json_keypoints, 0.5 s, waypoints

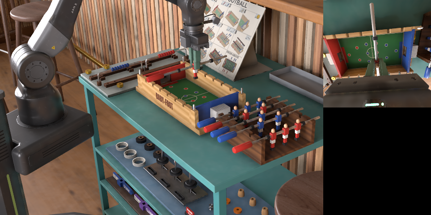R 521 -288 159, 0 0 -100, -33 -94 0, 12. Base. Camera -849 -1341 897, 66 59 -46, 64 -77 -7
{"arm": {"points": [520.7, -287.6, 278.8, 526.2, -272.8, 158.8, 515.5, -303.0, 158.9]}, "base": [0.0, 0.0, 0.000]}

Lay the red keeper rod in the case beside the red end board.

{"arm": {"points": [551.2, -163.5, 255.1, 556.0, -150.9, 135.1, 547.2, -176.0, 135.1]}, "base": [0.0, -0.1, 0.000]}
